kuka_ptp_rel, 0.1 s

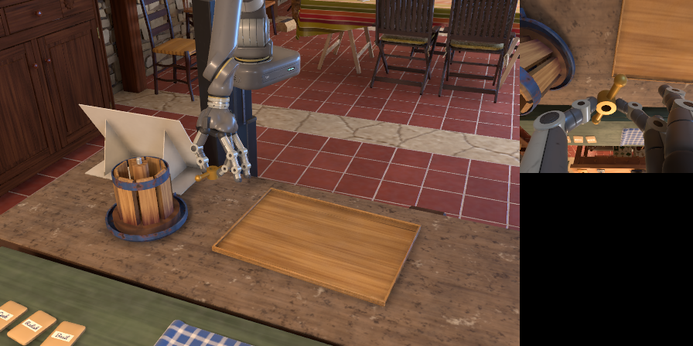R joints 49 30 -6 118 -11 18 -72, 363 -458 238, 10 -27 -96, 95 32 1, 26, tips 0 -26 175, 30 94 176, 0 24 178, -30 96 176. Torso joints 932. Base. Camera 1410 -1296 957, -62 61 -49, 71 71 -2

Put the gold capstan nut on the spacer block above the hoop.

PTP_REL {A1 2.83, A2 -1.36, A3 0.21, A4 0.44, A5 -0.15, A6 0.93, A7 -2.01}
GRIP(11.9)
